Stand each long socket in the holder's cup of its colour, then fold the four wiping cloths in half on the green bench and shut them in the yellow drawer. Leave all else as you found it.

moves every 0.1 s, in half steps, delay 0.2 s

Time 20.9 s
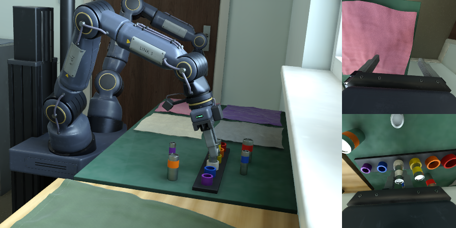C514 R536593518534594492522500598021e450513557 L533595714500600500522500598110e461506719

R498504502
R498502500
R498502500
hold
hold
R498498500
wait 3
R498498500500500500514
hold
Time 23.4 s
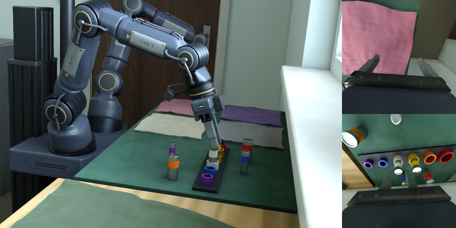C514 R538583518533594492523500597035e450513558 L533595714500600500522500598110e461506719

R570504497
R566510497
R546528498
R526546500
R510554501
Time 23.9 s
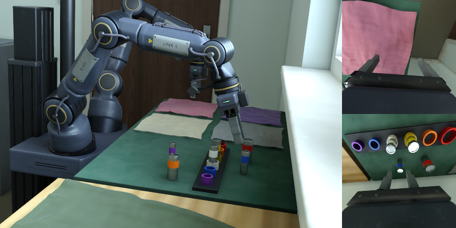C514 R554583518533594492523500597039e465522556 L533595714500600500522500598110e461506719

R502550500
R498540500
R498524500
R498512500
hold
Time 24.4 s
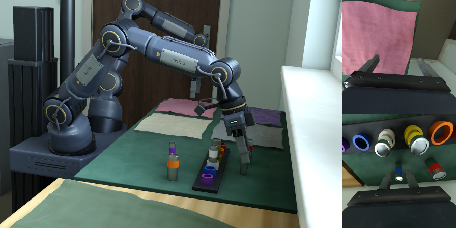C514 R556596518533594492523500597039e468524555 L533595714500600500522500598110e461506719

hold
hold
R498498502500500500469
hold
hold
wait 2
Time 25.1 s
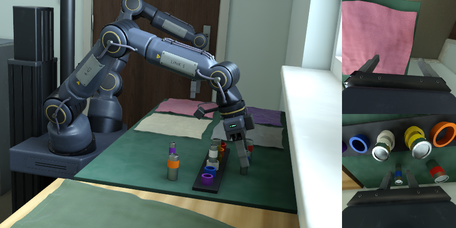C514 R556597518533594492523500597030e468524555 L533595714500600500522500598110e461506719

hold
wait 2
R498490500
R498480500
R498468500
R498458498
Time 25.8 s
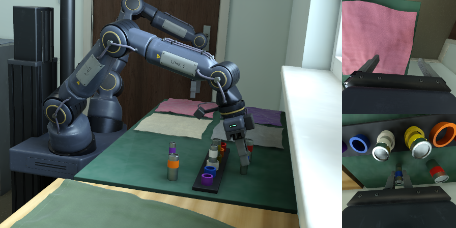C514 R556596518533594492523500597019e467524555 L533595714500600500522500598110e461506719

R496448496498500498500
R491444491
R479458480
R468472467
R459488459
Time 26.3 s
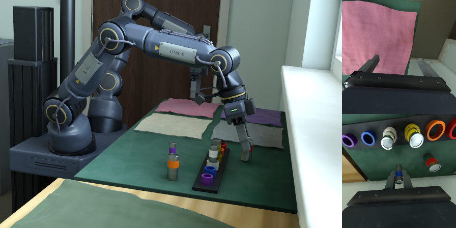C514 R555584516533594492522501597019e465522556 L533595714500600500522500598110e461506719

R451496456
R447498460
R446498470
R443498485
R442502501
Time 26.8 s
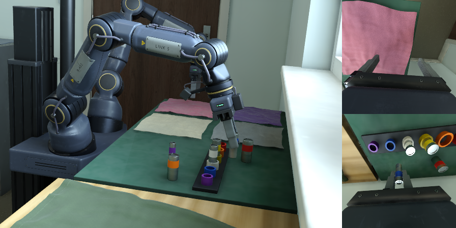C514 R543582506534594492522500597019e457519552 L533595714500600500522500598110e461506719

R455512507
R475520506
R490522503
R496518502
hold
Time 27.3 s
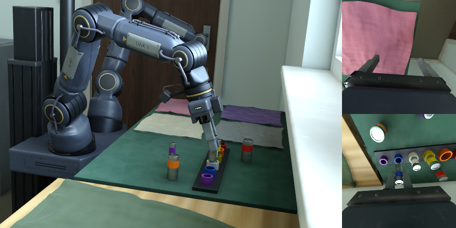C514 R533585506533594492522501597019e449515553 L533595714500600500522500598110e461506719

hold
hold
R498498500
R498500500
R498502500
R498504502
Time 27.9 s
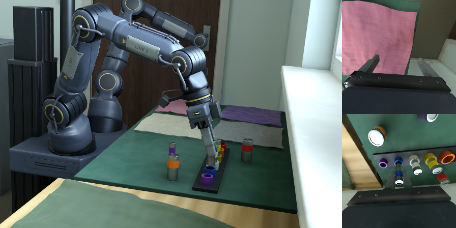C514 R533587506533594492522501597019e449515553 L533595714500600500522500598110e461506719

R498504502
R498506500502500498500
R498508500
R498510500
R498508502
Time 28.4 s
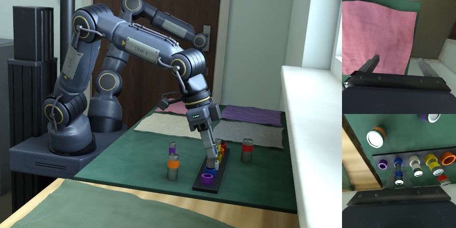C514 R533590506534594493523499597019e449515552 L533595714500600500522500598110e461506719

R498508502
R498508500
R498510500
R498510502
R500508502
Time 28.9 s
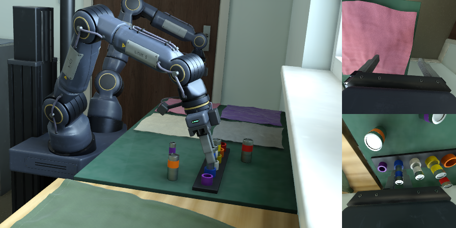C514 R533593506534594493523499597019e450516552 L533595714500600500522500598110e461506719

R500504500
R498502500
R498502500
hold
hold
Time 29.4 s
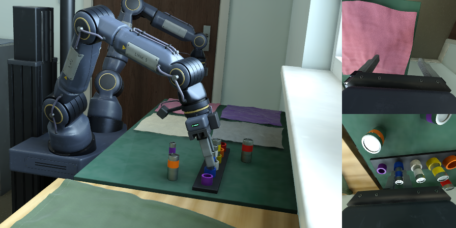C514 R533594506534594493523500597019e450516551 L533595714500600500522500598110e461506719

R498500502500500500514
hold
hold
hold
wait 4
R500490500
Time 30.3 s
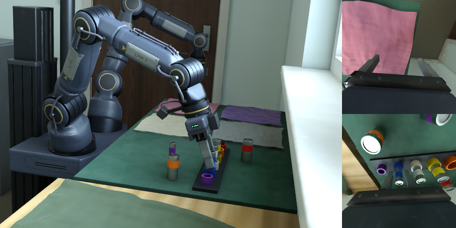C514 R533595506534594493522499597033e450516551 L533595714500600500522500598110e461506719

R500480500
R498468500
R498458502498498502500
R496448504
R489448509
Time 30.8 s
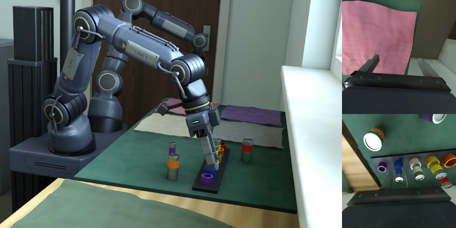C514 R533590506534594493522500597033e449515552 L533595714500600500522500598110e461506719

R472462522
R459478535500500500503
R446492544
R442498550
R442500550
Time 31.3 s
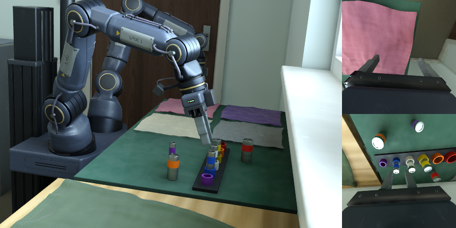C514 R527580511533594492522501598033e440509557 L533595714500600500522500598110e461506719

R442502550
R444508546
R453516540
R470534526
R485550513
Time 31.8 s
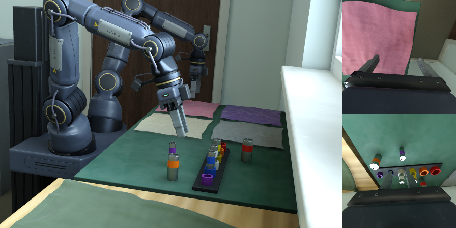C514 R512582524533594492522501598036e424505562 L533595714500600500522500598110e461506719

R494554504
R496544500
R498532500
R498520502
R498510502
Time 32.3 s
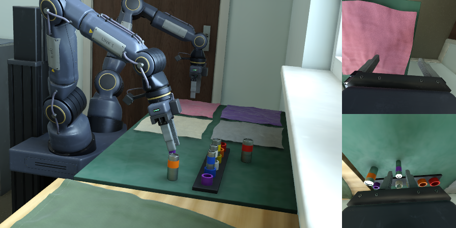C514 R509594526533594492522501598036e426505561 L533595714500600500522500598110e461506719

R498502500
hold
hold
R498498500500500500472
hold
hold
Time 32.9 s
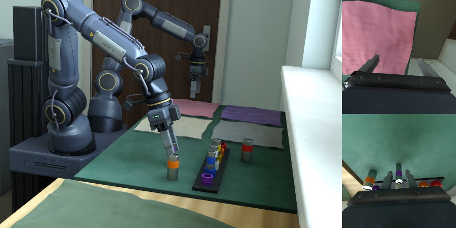C514 R509596526533594492522501598036e426505561 L533595714500600500522500598110e461506719

hold
hold
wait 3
R500492500
R500484500
R498474502
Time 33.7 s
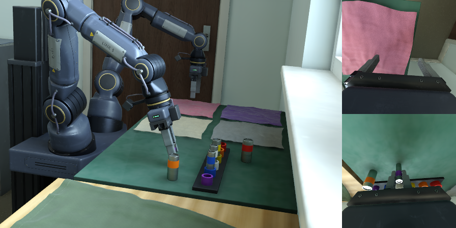C514 R509596526533594492522500598016e426505561 L533595714500600500522500598110e461506719

R498466502
R500454500
R500446500500502498500
R500442496
R505444488
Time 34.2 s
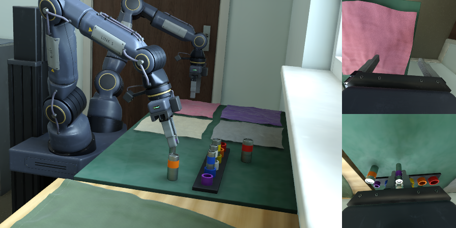C514 R509587526533594492522500598016e423505562 L533595714500600500522500598110e461506719

R516460473
R527476458
R534492447
R535496441
R535498439
